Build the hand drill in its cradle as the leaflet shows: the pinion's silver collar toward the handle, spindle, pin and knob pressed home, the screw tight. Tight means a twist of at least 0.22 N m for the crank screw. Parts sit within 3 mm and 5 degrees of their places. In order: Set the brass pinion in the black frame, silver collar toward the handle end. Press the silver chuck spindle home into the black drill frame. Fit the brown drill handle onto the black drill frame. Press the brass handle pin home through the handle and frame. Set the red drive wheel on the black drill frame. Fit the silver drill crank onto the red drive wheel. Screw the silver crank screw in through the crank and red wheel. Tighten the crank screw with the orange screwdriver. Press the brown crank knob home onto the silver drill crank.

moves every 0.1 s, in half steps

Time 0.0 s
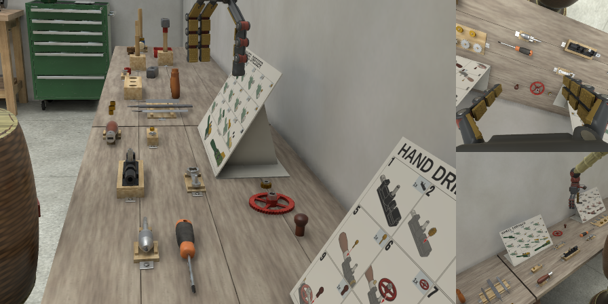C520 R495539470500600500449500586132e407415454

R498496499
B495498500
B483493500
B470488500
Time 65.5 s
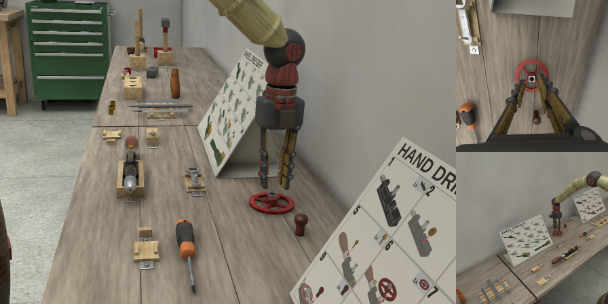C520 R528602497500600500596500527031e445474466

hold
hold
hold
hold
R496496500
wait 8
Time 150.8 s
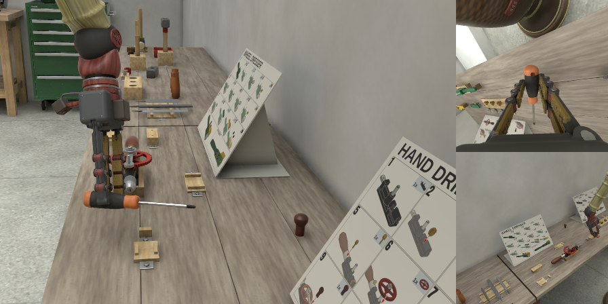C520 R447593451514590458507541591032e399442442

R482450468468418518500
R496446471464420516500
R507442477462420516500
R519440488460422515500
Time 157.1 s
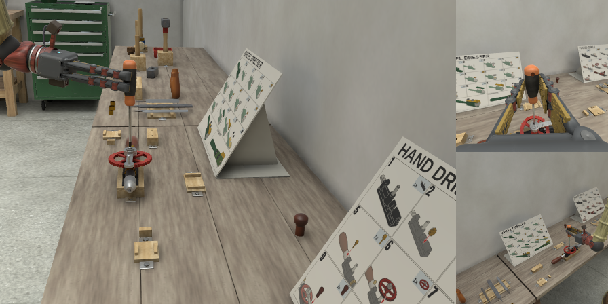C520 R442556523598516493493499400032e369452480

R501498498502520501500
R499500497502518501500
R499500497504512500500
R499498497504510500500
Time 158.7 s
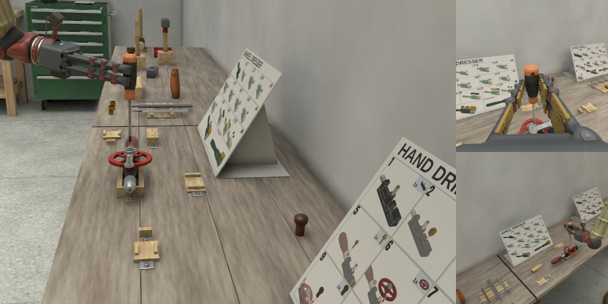C520 R443551520597519484484503401032e370450478

R528466387540538509500
R533476358550550508500
R525486349557556509500
R512500346559562508500
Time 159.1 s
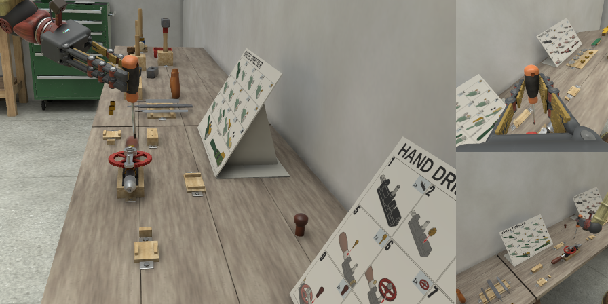C520 R449548491585536462450535421032e375439460

R496514347561566504500
R482528356558572499500
R473540370558574494500
R465548390557576492500
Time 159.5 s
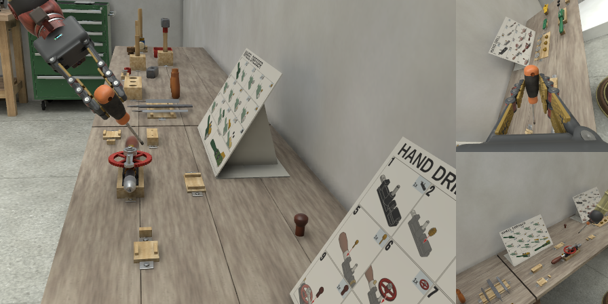C520 R446555462561556445424560475032e377433444

R458554407556578489500
R457558428553580486500
R459562446549580484500
R465562468545580483500
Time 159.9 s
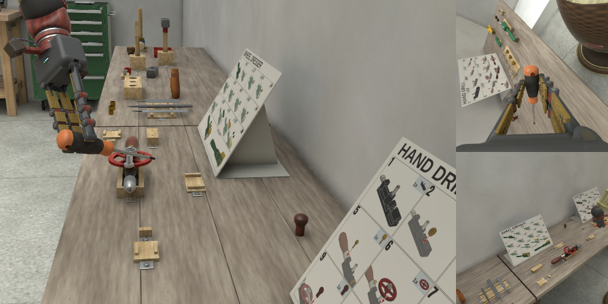C520 R437568448534573441436564542032e380433438

R472562483544580480500
R485560499540582479500
R499560508538582478500
R516556519536582477500
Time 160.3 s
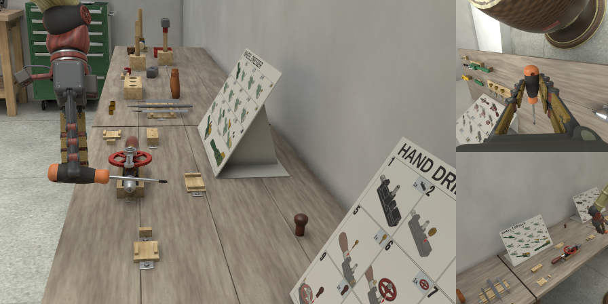C520 R435580448515584448478554581032e387436438

R531554525535584477500
R548550525532584478500
R566548523530584477500
R585546519528586476500
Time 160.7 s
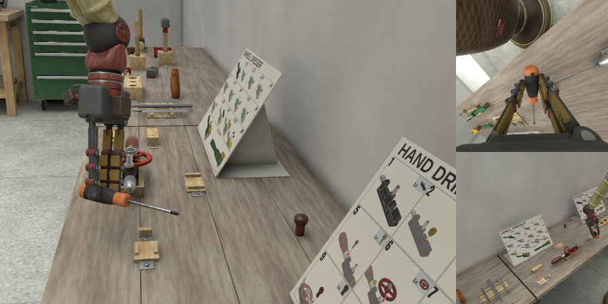C520 R447594455500594467547529583032e399442440

R598544512526586478500
R610546499526584478500
R616546487523582479500
R608542479520572482500
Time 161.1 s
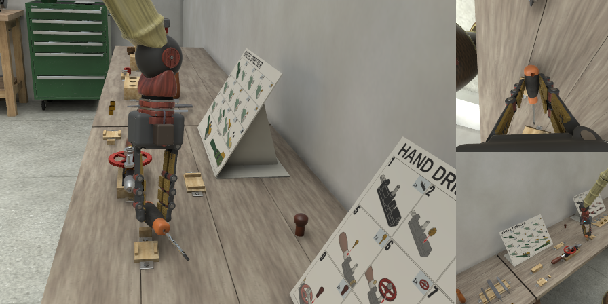C520 R471604455498599485590509542032e415450438

R591534479515558484500
R561522485509540488500
R536512490505524491500
R517502496502510494500
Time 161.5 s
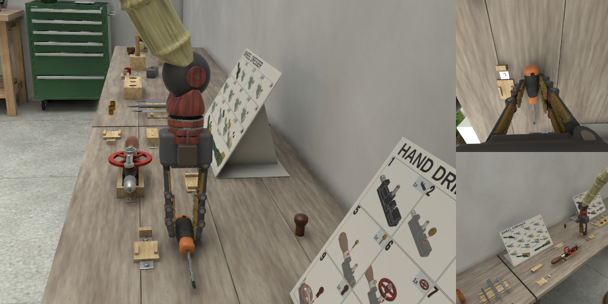C520 R483609452501600492599500517032e424456435

hold
hold
hold
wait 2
R498498499
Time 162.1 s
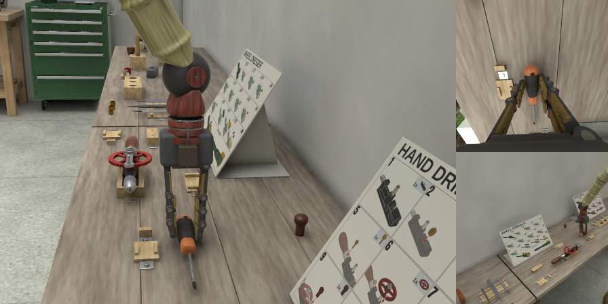C520 R484609452502600491599500517032e424456434

R498502499
R497504501
R497504501
R500504500
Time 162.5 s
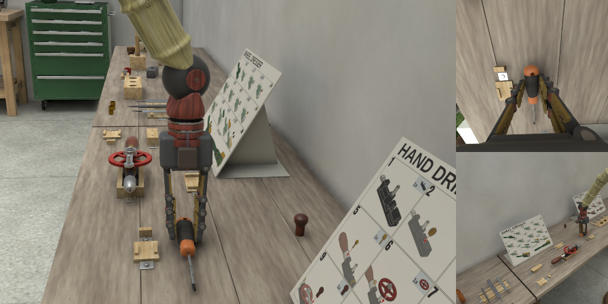C520 R483611453502600491599500517032e425457435

R500504500
R498502499500498500500
R498500499
hold
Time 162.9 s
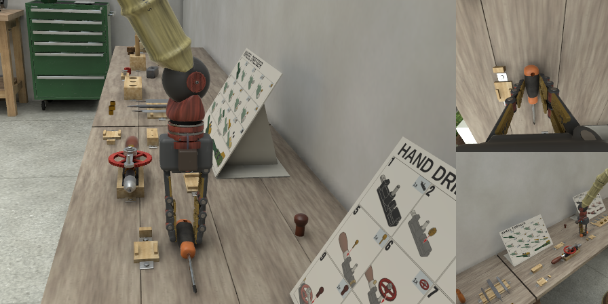C520 R483611453502600491598500518032e425458435

R498496499500500500500
hold
hold
hold
hold
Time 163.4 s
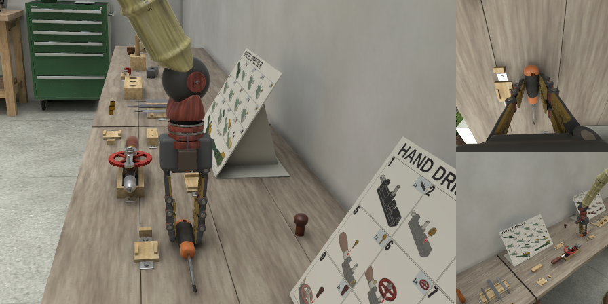C520 R483611453502600491598500518032e425458435

hold
R499496497500500500514
R499498497
hold
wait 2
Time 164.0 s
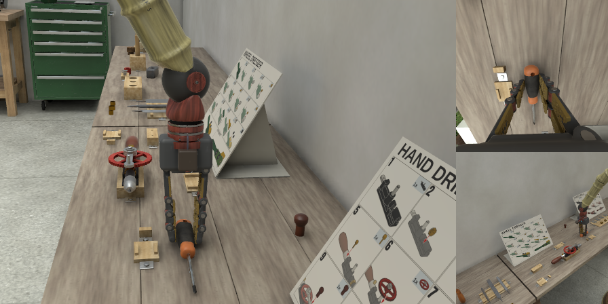C520 R483612453502600491598500518036e425458435

hold
hold
hold
hold
R500482500
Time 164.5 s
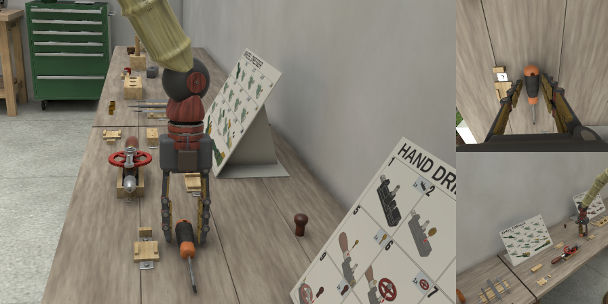C520 R483612453502600491598500518047e425458435

R500462500
R500442500
R497432497502500501493
R501426498502502501500
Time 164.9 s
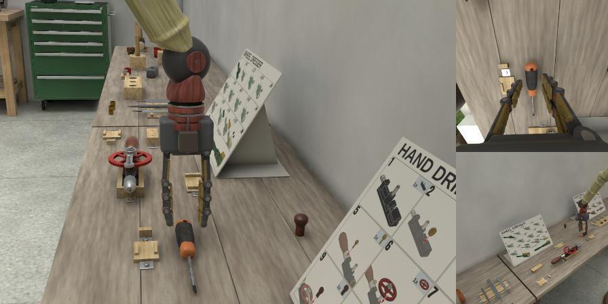C520 R483601453502600491598500518047e420452433

R506426500502506501500
R538448512502514501500
R582482527504524501500
R620510533504532501500
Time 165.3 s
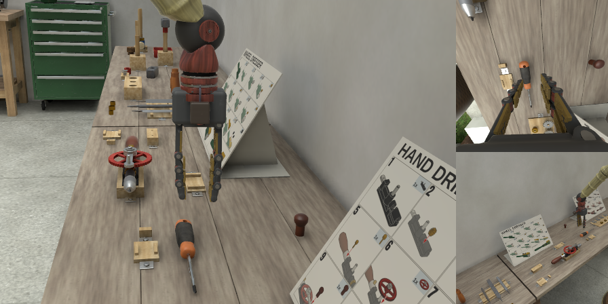C520 R492591456501600493600500508039e421450432

R639522529504536500500
R639520523507536498500
R633518521508534497500
R619514520506532496500
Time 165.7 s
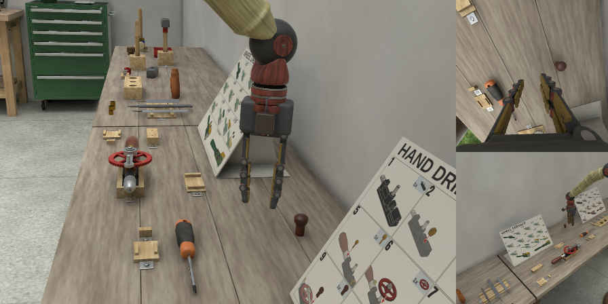C520 R521596462498600497598501482040e440466436

R601514517504526495500
R574508513504520495500
R547504507503512497500
R522500504501506496500
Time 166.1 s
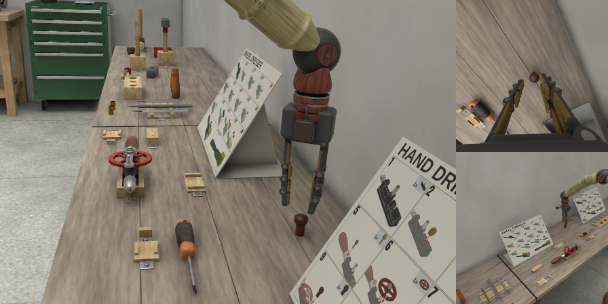C520 R538598465499600500595501467040e451477437

R506498500
hold
hold
hold
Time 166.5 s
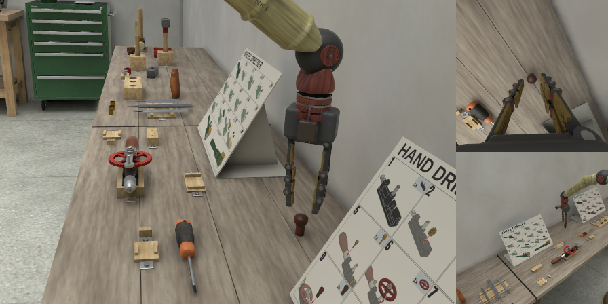C520 R539598465500600500594500467040e451478437

hold
hold
R497496501
R497496503
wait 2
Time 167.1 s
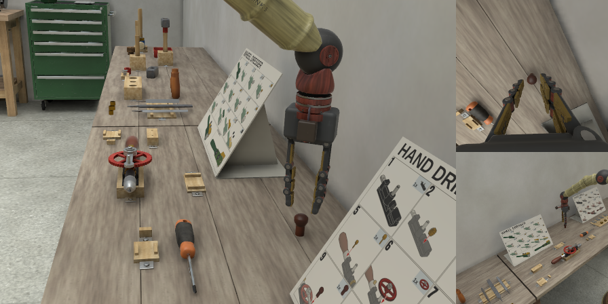C520 R539599466500600500594500467040e451478438

hold
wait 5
R496516499
R497538497
R495546496
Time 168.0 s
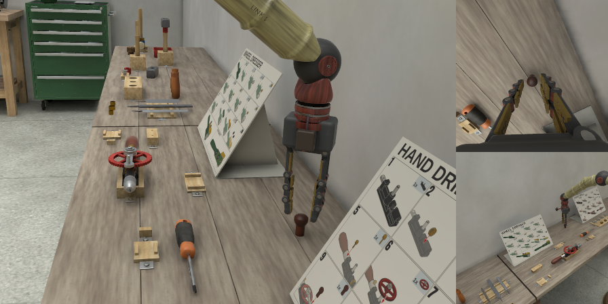C520 R539604465500600500594500467040e452480438

R496536499
R496520499
R496506499500502500461
hold
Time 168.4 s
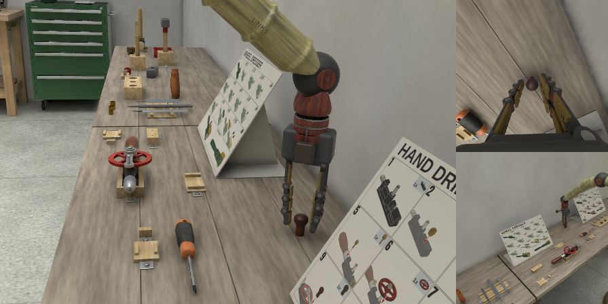C520 R539608465500600500594500466040e453483438

hold
hold
hold
hold
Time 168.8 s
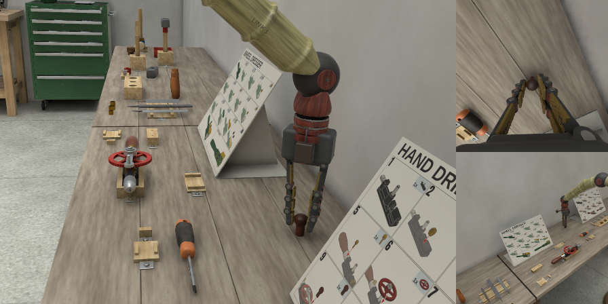C520 R539609465500600500594500466027e453483438

hold
hold
hold
hold
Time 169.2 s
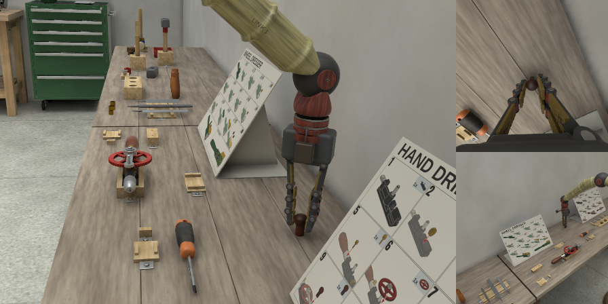C520 R539609465500600500594500466025e453483438

R498494499
R498476499
R496456500
R488438504501498498500
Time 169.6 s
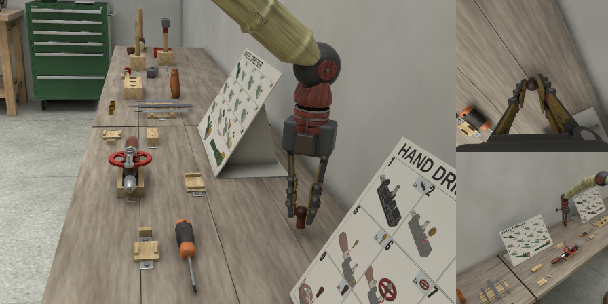C520 R538603465500600500594500466025e452481438

R475434510500496500500
R447432522500490500500
R420434536499486502500
R396436544499482502500
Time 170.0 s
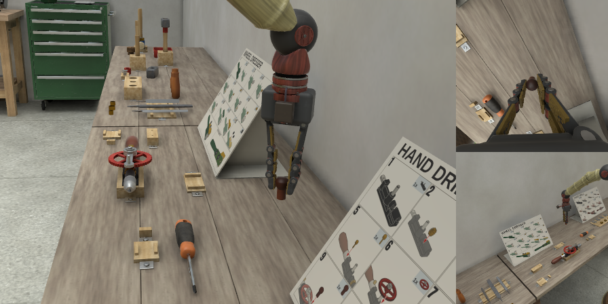C520 R529591469501600500596499472025e442468439

R383438549499480502500
R375448553499478502500
R372460554501478503500
R368474555501478503500
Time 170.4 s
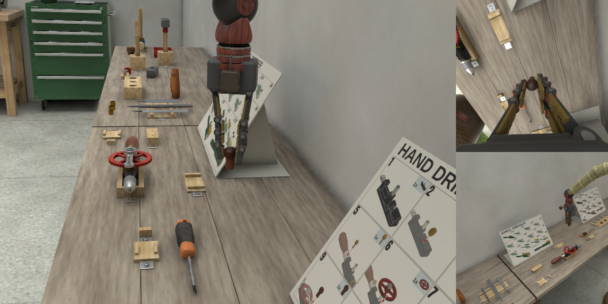C520 R499580481501600500599499489025e424453441

R368486555501478503500
R368492555499478502500
R368498555501478503500
R371500553501480503500
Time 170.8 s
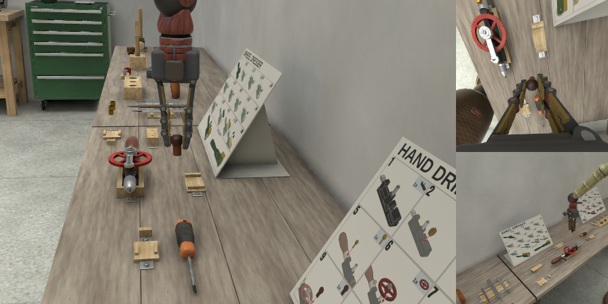C520 R471579493501600500600499505025e408445443

R375506549501480503500
R394508543501482503500
R415510532501486503500
R445508522501492503500
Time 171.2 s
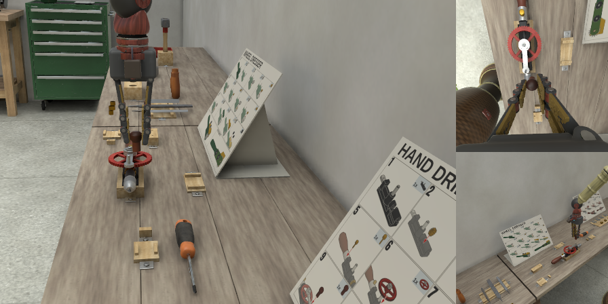C520 R451581501501600500599499516025e397442445

R467504513501494503500
R485502505
hold
hold
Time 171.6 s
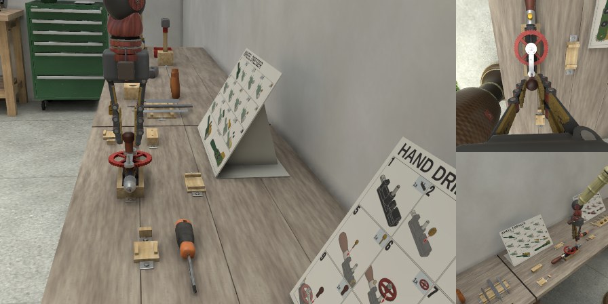C520 R448582503500600500598500518025e396442446

R499496497
hold
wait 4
R501496496
hold
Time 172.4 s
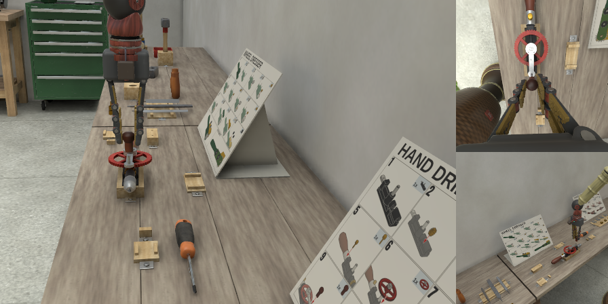C520 R448582503500600500598500518025e396442446

hold
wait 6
R499498497
R498500499498500499500
R497504503
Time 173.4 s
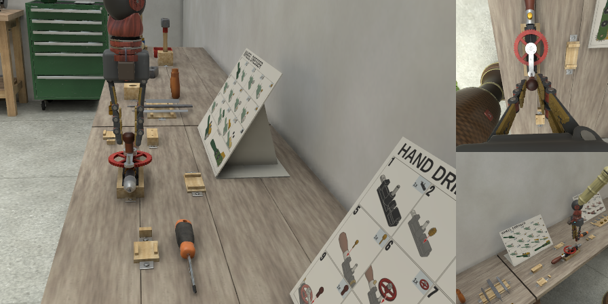C520 R448583503500600500598500518025e396442446

R496504505
R497504503
R497502501497500501500
R496502500
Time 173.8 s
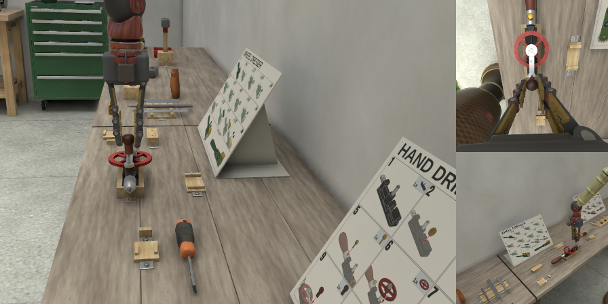C520 R447584504500600498598500518025e397443448

R498502499
R499502497
hold
R499500497
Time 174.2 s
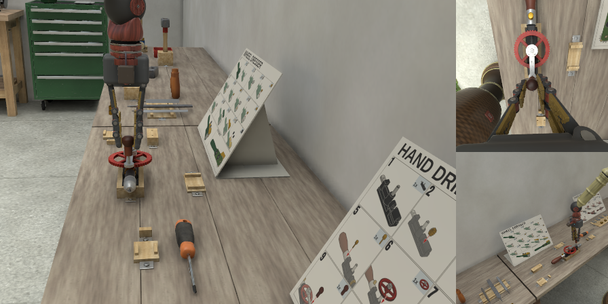C520 R447585504500600498598501518025e397444448

R499504497
R499508497
R499508497
R499508497
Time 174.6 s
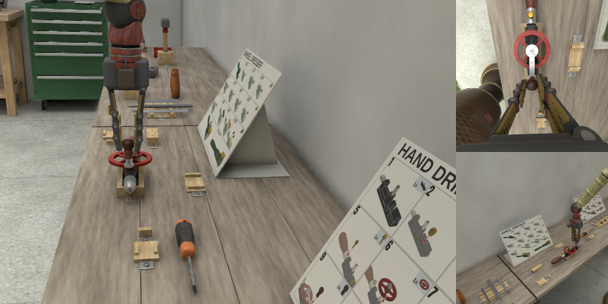C520 R447587504500600498598501518025e398444449

R499508497
R499508497
R499508497
R500508496
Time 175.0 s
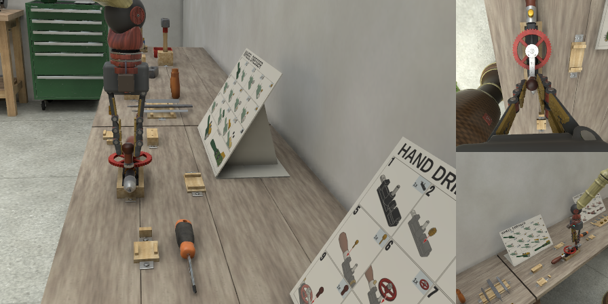C520 R447589504500600498598501518025e399445450

R500508496
R500506496
R499496497500500500500
R499496497
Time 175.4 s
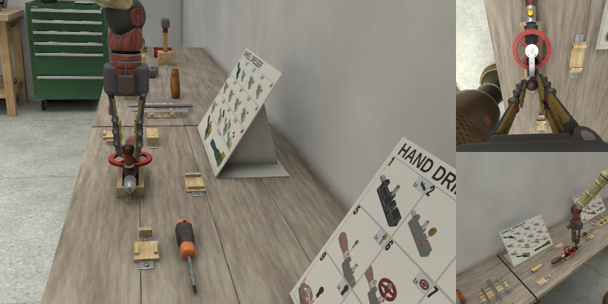C520 R447590504500600498598500518025e399446450

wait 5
R499500497
R499504497
R499506497
R499510497
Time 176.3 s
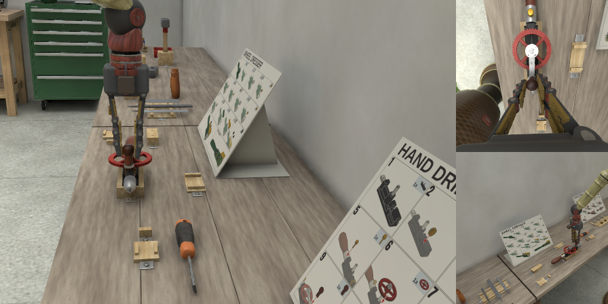C520 R447590504500600499598500518025e399446451

R499512497
R499516497
R499518497
R499520497
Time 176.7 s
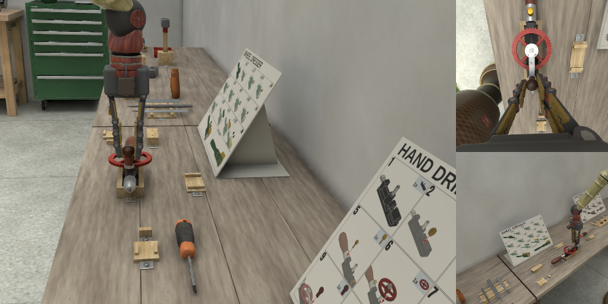C520 R447591504500600499598501518025e400446451

R498520499
R498520499
R500498500
hold
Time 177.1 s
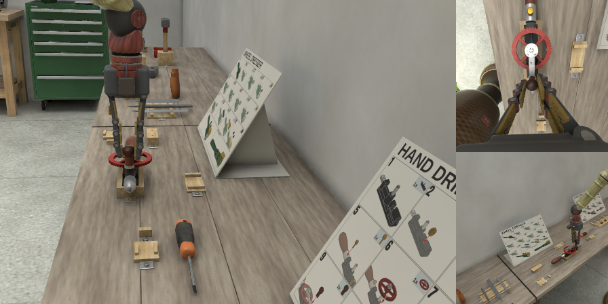C520 R447591504500600498598501518025e400447451

hold
hold
hold
hold
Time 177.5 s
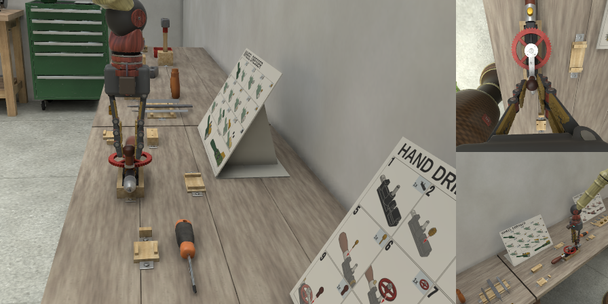C520 R447591504500600498598501518025e399446451

R496494499
R496488499
R497486497
R499486497
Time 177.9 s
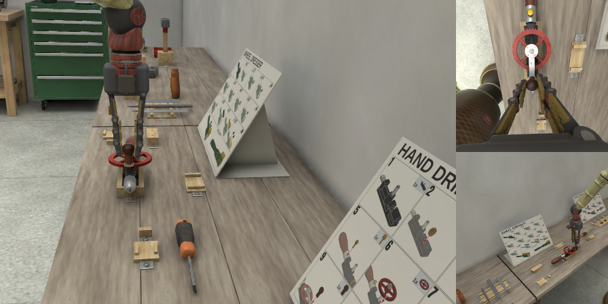C520 R447590504500600498598501518025e399446450

R500488496
hold
R500492496
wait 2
R501496496
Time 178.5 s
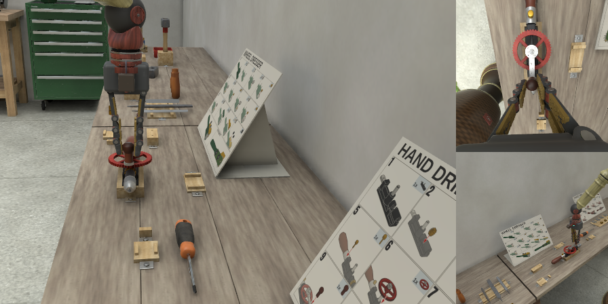C520 R447589505500600498598501518025e398445450

R503500497500500500517
R503500497
R501500496
hold
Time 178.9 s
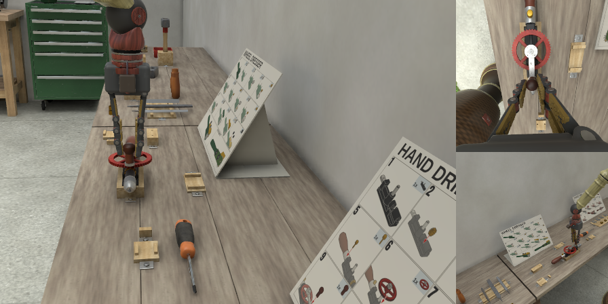C520 R448589505499600498598501518025e399446450

hold
hold
hold
hold
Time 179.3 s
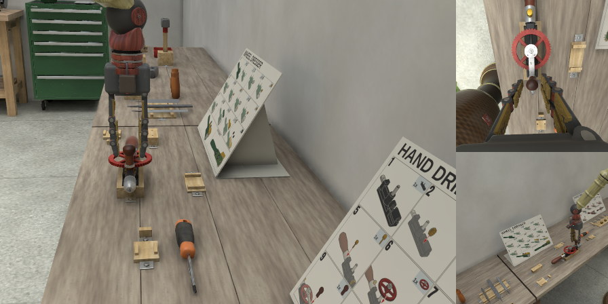C520 R448590504500600498598501518042e399446451

R499492497
R499470497
R499444497
R489414496
